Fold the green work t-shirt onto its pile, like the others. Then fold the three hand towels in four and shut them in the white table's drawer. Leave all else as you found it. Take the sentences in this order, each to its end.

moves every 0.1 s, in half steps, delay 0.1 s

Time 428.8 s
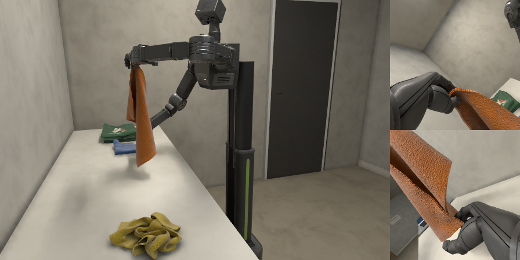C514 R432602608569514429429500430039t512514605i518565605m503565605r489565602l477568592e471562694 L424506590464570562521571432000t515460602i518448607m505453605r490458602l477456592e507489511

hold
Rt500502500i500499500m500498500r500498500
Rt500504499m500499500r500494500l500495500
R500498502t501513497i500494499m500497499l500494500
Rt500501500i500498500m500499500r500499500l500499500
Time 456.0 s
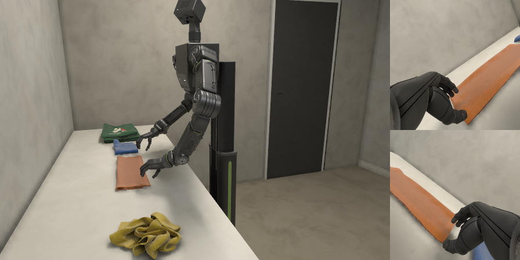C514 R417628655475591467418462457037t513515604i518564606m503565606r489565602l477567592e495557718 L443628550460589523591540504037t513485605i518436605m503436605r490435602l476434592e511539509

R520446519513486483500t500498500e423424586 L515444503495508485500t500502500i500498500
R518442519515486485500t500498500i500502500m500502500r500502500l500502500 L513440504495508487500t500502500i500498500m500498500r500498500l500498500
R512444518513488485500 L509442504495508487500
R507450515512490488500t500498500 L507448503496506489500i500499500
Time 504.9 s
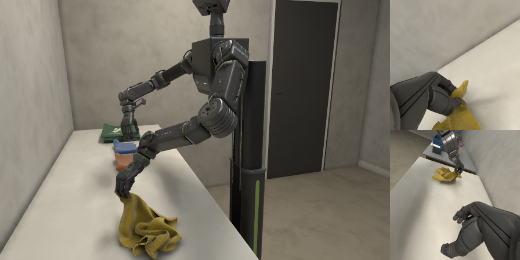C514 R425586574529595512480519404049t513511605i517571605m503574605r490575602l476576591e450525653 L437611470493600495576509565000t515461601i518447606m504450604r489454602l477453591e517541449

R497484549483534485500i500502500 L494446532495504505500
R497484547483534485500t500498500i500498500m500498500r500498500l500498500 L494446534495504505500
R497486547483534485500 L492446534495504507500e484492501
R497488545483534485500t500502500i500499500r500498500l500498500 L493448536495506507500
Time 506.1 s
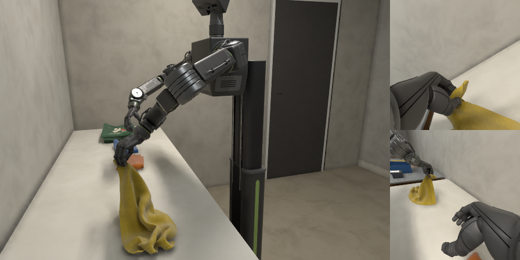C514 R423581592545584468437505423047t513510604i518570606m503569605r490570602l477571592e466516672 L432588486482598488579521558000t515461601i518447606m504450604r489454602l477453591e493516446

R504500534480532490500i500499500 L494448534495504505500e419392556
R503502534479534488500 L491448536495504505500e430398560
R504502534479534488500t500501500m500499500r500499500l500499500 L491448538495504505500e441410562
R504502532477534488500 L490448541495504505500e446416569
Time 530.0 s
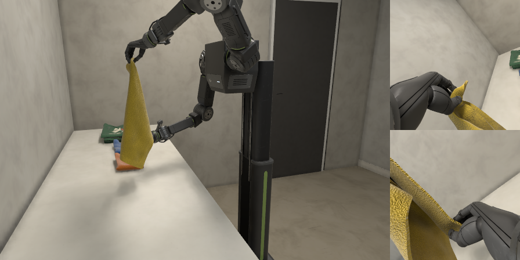C514 R432592559503507400400500497002t513536602i518550604m503551604r490550602l477551592e512572646 L433498554461591517583542464000t517460601i518447606m502452605r489456602l477455591e518447486

Rt504529482i499482492m501491496r500498500l500498500
Rt505529480i499481491m501491496r500498500
Rt505528481r500498500l500498500
Ri498480491m500492497
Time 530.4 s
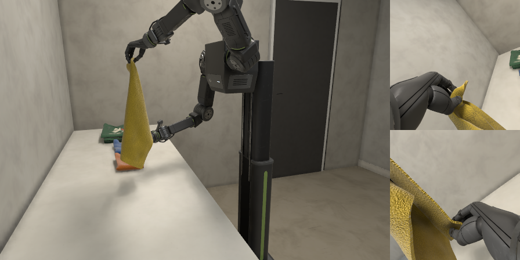C514 R432592559503507400400500497000t513539601i519550604m504548603r490548602l477549592e512572646 L433498554461591517583542464000t517460601i518447606m502452605r489456602l477455591e518447486

Rt505528481r500498500
Rl500499500
Ri499479491m500492497l500499500
Rt506529480m500491496r500499500l500498500
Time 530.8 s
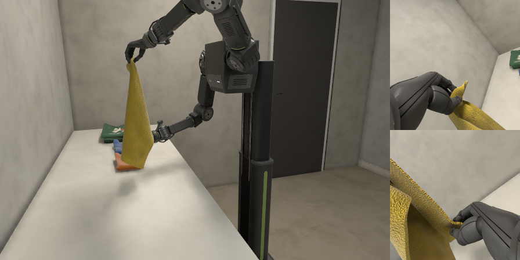C514 R432592559503507400400500497000t512540601i517550605m504548604r490545603l477547592e512572646 L433498554461591517583542464000t517460601i518447606m502452605r489456602l477455591e518447486

Ri499478490
Rm501491496r500498500
Rt505529480m501491496l500499500
hold
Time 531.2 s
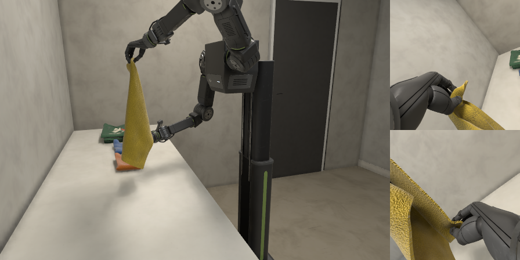C514 R432592559503507400400500497000t513540601i518550605m503546604r490544603l477546592e512572646 L433498554461591517583542464000t517460601i518447606m502452605r489456602l477455591e518447486

Ri498477489
hold
Rt506529480
Rm501490495l500499500
Ri497477489
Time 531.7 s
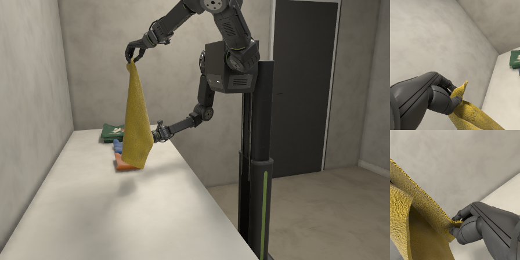C514 R432592559503507400400500497000t513540601i519549605m503547604r490543603l477545592e512572646 L433498554461591517583542464000t517460601i518447606m502452605r489456602l477455591e518447486

hold
Rr500499500
hold
Rt506530479
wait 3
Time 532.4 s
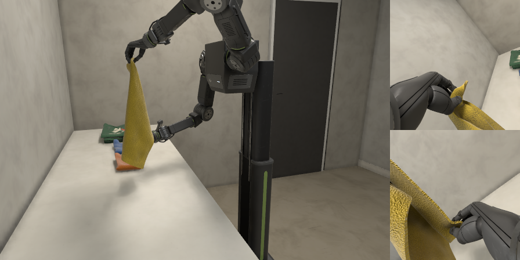C514 R432592559503507400400500497000t513541601i518550605m503546604r490542603l477544592e512572646 L433498554461591517583542464000t517460601i518447606m502452605r489456602l477455591e518447486

hold
hold
hold
hold
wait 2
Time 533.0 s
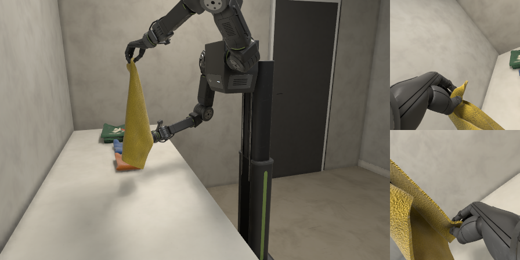C514 R432592559503507400400500497000t513541602i518550605m503546604r490542603l477544592e512572646 L433498554461591517583542464000t517460601i518447606m502452605r489456602l477455591e518447486

Re514502479
Re525506463
Re534506446
R502498502502500500500e528506456 L506498497500502500500
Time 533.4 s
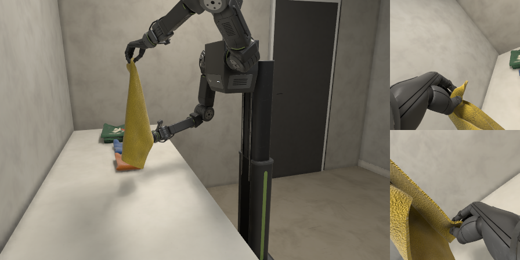C514 R432592559503506400400500497000t513541602i518550605m503546604r490542603l477544592e514572644 L432498554461591517583542464000t517460601i518447606m502452605r489456602l477455591e518446486

R503494506506500501500e513502485 L507498493500506498500
R500486510510498500500e494498522 L510500486497510496500e513500491
R499476516515496501500e476492556 L510500478495514497500e518500488
R502468520519494502500 L515502471495518495500e524496489
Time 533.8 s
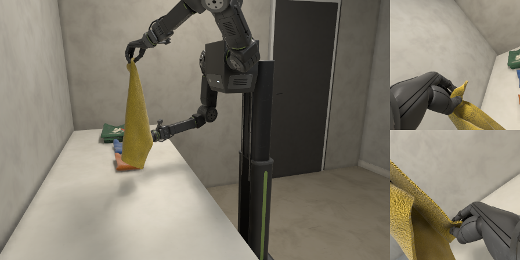C514 R433592559504508400400500497000t513541602i518550605m503546604r490542603l477544592e517573640 L433498553462591518583542463000t517460601i518447606m502452605r489456602l477455591e520446486

R503460524523494504500 L517502462495522493500e530494488
R507454527527492503500 L520502455495524493500e526522466
R508452529529492503500e483486550 L522502453495526493500
R505452527531494502500e495492527 L525506450494528491500
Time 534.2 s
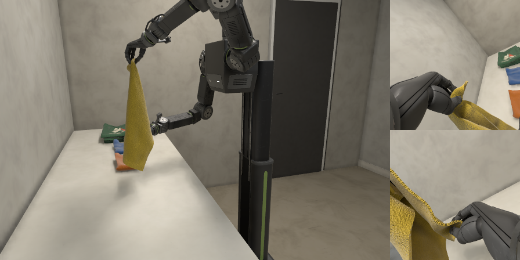C514 R433586563507522403400500493000t513541602i518550605m503546604r490542603l477544592e511570654 L435499547468593519579537452000t517460601i518447606m502452605r489457602l477455591e524446483

R503456526531494504500e497496517 L527510450494530491500
R505458526531494504500e494496513 L529514450494530491500
R506460529532492506500e490494514 L531518451493528493500
R508460531530492508500 L532522455491526494500
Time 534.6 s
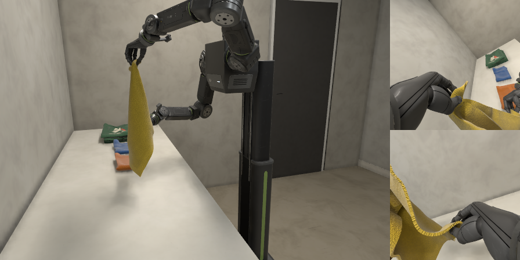C514 R434579567510539409401500489000t513541602i518550605m503546604r490542603l477544592e511569657 L439501539476595520572532439000t517460601i518447606m502452604r489457602l477455591e526461471

R510462531531490510500 L532530457491524494500
R512462528531490510500 L532538457491524494500
R513464526531490510500 L534544455490524492500
R513466524530490508500i498476488 L534548455490524492500t501472480
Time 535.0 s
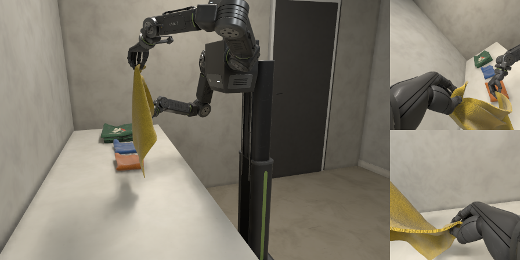C514 R435573572512555418401497484000t513541601i518550606m503546604r490542603l477544592e508567661 L445506531482597519564526428000t518460601i518447606m502453604r489457602l477455591e529470466

R514466522530490508500 L534552457491524494500
R515468524530490508500 L535554461491522494500
R517470523531490510500 L535556461491522494500e516528489
R514472522529490511500 L536556463491522494500e515522491
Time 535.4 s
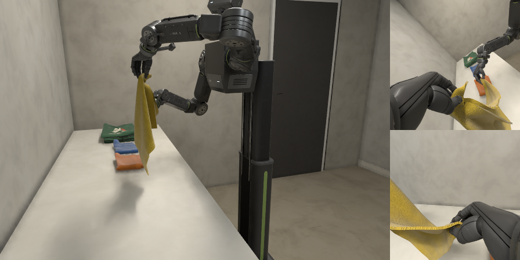C514 R437568576513570429403496478000t513541601i518550606m503546604r490542603l477544592e504565664 L450514523488598516554520418000t518460601i518447606m502453604r489457602l477455591e532477463

R514476520529492511500 L536554463493522493500
R514476520529492511500 L534554463493522493500t501471480
R516478519527494511500 L534554465491520496500
R514480520525496514500e464476523 L534554465491518496500
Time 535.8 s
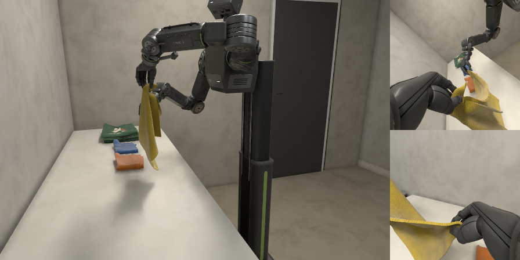C514 R439565580512580441404494473000t513541601i518550606m503546604r490542603l477544592e499563667 L455523517493599513545515412000t518460601i518447606m502453604r489457602l477455591e535481461

R516482517525496514500e457468531 L534554467491516498500i498527488
R516482517525496514500e450460534 L535556469491516498500
R516482517525496514500e451458532 L533556469491518498500
R514484518525498514500e452456528 L535558469491518498500m502509496r500501500l500501500
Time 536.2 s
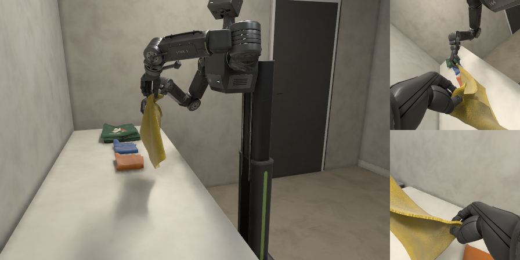C514 R441562583506589456405491469000t513541601i518550606m503546605r490542603l477544592e493558671 L461533510496600509535510407000t518460601i518447606m502453604r489457602l477455591e538485460

R516486517525498514500e455460521 L533560469491518498500
R515486515525496514500e447450522 L533562471491516498500m501509495
R517488513525496514500e426422530 L534560473493516497500
R516488509523496512500e411394534 L532558476493516497500m500509495
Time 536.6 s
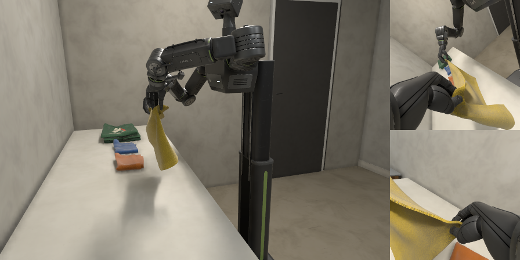C514 R443560586499595469407488466000t513541601i518550606m503546605r490542603l477544592e485551675 L466543505498600505525505403000t519460601i518447606m504454604r489457602l477456591e540489459

R512492512520498510500e410380530 L528552478493514497500
R509496513516498509500e425388521 L523544483493512497500
R507498513513498506500e443408511 L520534488496508499500
R506498511509500504500e460434506 L515522493496506499500
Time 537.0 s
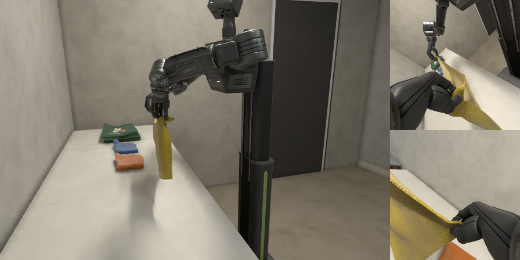C514 R445559588493598481408486463000t513541601i518550606m503546605r490542603l477544592e471534680 L471553500500600501517501402000t519460601i517447606m503454604r489457602l477456591e542491459

Re478460500 L509510496
hold
Lt500470479
hold
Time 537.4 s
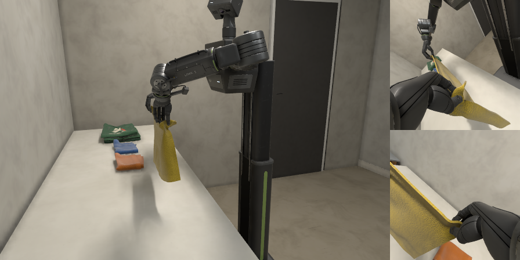C514 R446558589491598485409486462000t513541601i518550606m503546605r490542603l477544592e466525681 L473556499500600500515500401000t519460601i517447606m503454604r489457603l477456591e542492459

hold
hold
hold
hold
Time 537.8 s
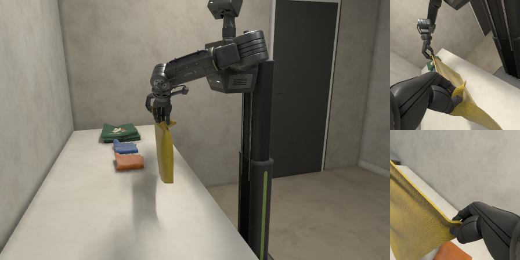C514 R446558589491598485409486462000t513541601i518550606m503546605r490542603l477544592e466525681 L472556499500600500515500401000t518460601i517447606m503454604r489456603l477456591e542492459

hold
hold
hold
hold
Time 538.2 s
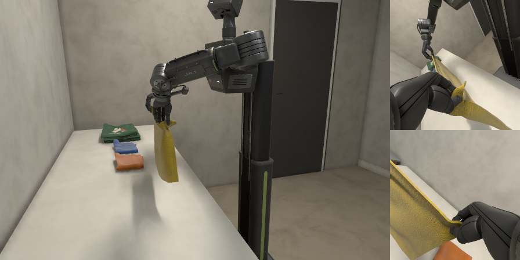C514 R446558589491598485409486462000t513541601i518550606m503546605r490542603l477544592e466525681 L472556499500600500515500401000t518460601i517447606m503454604r489456603l477456591e542492459

hold
hold
hold
hold
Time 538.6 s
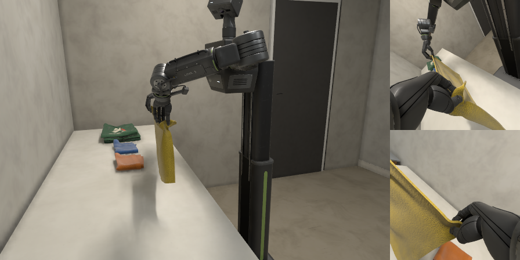C514 R446558589491598485409486462000t513541601i518550606m503546605r490542603l477544592e466525681 L472556499500600500515500401000t518460601i517447606m503454604r489456603l477456591e542492459

hold
hold
hold
hold
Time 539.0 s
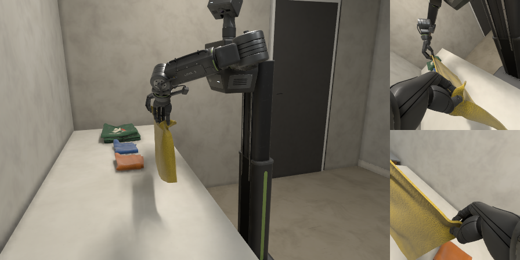C514 R446558589491598485409486462000t513541601i518550606m503546605r490542603l477544592e466525681 L472556499500600500515500401000t518460601i517447606m503454604r489456603l477456591e542492459

hold
hold
hold
hold
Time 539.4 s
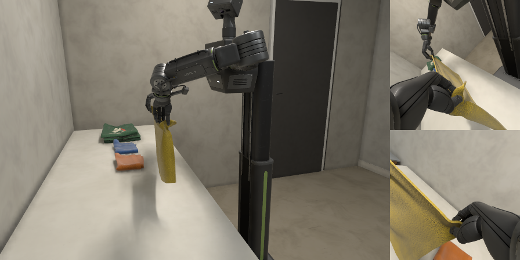C514 R446558589491598485409486462000t513541601i518550606m503546605r490542603l477544592e466525681 L472556499500600500515500401000t518460601i517447606m503454604r489456603l477456591e542492459

hold
hold
hold
hold
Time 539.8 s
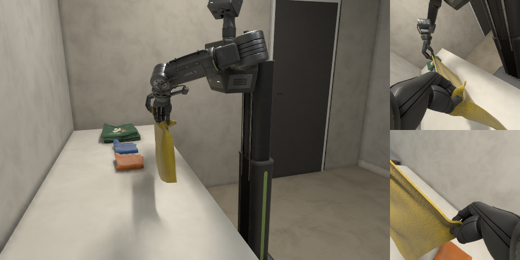C514 R446558589491598485409486462000t513541601i518550606m503546605r490542603l477544592e466525681 L472556499500600500515500401000t518460601i517447606m503454604r489456603l477456591e542492459

hold
hold
hold
hold
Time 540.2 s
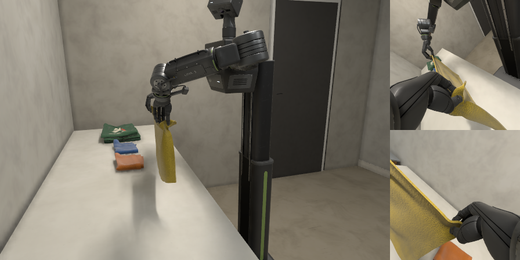C514 R446558589491598485409486462000t513541601i518550606m503546605r490542603l477544592e466525681 L472556499500600500515500401000t518460601i517447606m503454604r489456603l477456591e542492459

hold
hold
hold
hold
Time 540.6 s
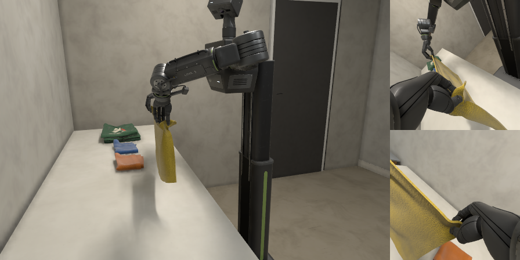C514 R446558589491598485409486462000t513541601i518550606m503546605r490542603l477544592e466525681 L472556499500600500515500401000t518460601i517447606m503454604r489456603l477456591e542492459

L502500502
R500506502 L502506502
R500514502 L500516502
R502526502 L500528502
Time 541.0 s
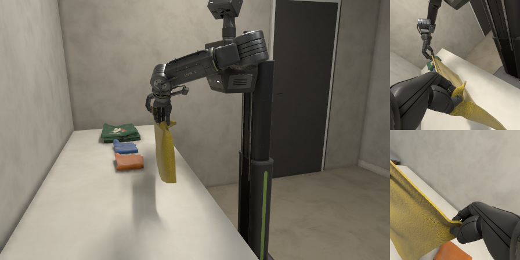C514 R445559589491598485409486462000t513541601i518550606m503546605r490542603l477544592e466525681 L472556499500600500515500401000t518460601i517447606m503454604r489456603l477456591e542492459

R502534502500500502500 L501538504
R500544502 L499548504
R500550500499498504500 L496554503
R498556498 L494558501500500502500e474512505
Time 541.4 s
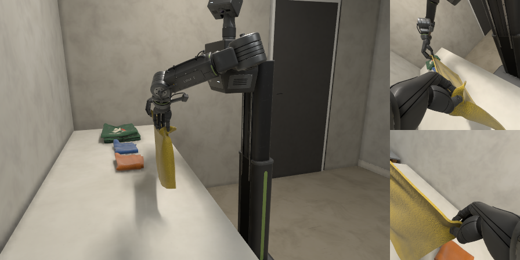C514 R445565589490598485409485462000t513541601i518550606m503546605r490542603l477544592e467527681 L472563499500600500515500401000t518460601i517447606m503454604r489456603l477456591e540494459

R495556497497500505500 L492558502
R491556496497500505500 L487556498499500504500
R483552495497500507500 L481554496499500506500
R472550493496500509500 L472550493499500506500
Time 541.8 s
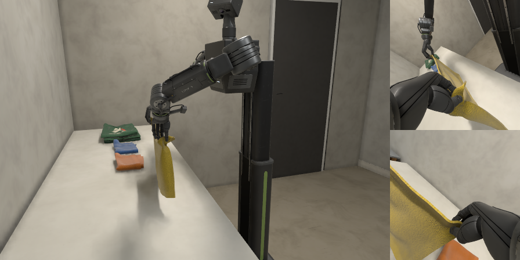C514 R444574588488598484409482462000t513541601i518550606m503546605r490542603l477544592e470532681 L470573499499600500515500401000t518460601i517447606m503454604r489457603l477456591e536496460

R464548491496500509500 L464548491497500507500
R457548490496500509500 L457546488498500509500
R453548489496500509500e496514480 L453546487498500509500
R453546489496500509500 L455546486498500509500
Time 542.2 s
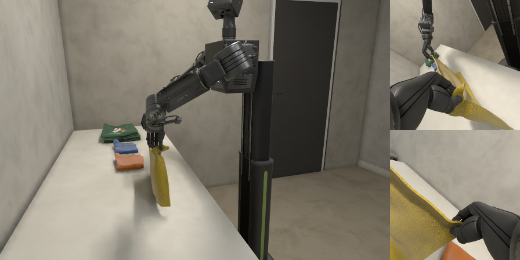C514 R437583586483597482410477462000t513541601i518550606m503546605r490542603l477544592e471535679 L463581497496600500515500401000t518460601i517447606m503454604r489457603l477456591e530500461

R453544489496500509500 L455544486498498509500
R455544488496500511500 L457544488
R457544488496500511500 L457542488499500506500e456532523
R457544488496500511500 L457544488499500506500e456532527
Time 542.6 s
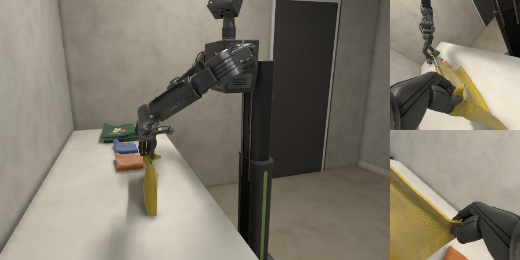C514 R429591584478595480412472463000t513541601i518550606m503546605r490542603l477544592e471538676 L455589495492600499515500401000t518460601i517447606m503454604r489457603l477456591e523505464

R457544488496500511500 L457544488498500509500e456536527
R457544490496500511500 L457544488498500509500e461538530
R459546490494500511500 L461546487498500509500
R462548491494502511500 L463548489
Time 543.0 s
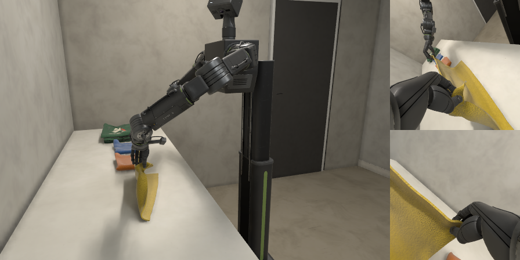C514 R422598581473594478414466463000t513541601i518550606m503546605r490542603l477544592e471542671 L448597493488599499515500401000t518460601i517447606m503454604r489457603l477456591e516511469

R466550490494502511500 L466550490497500507500
R468552492496500511500 L468552492
R472552493496500509500 L472552491497500507500e468562545
R477548494496500509500 L478548492e474562546
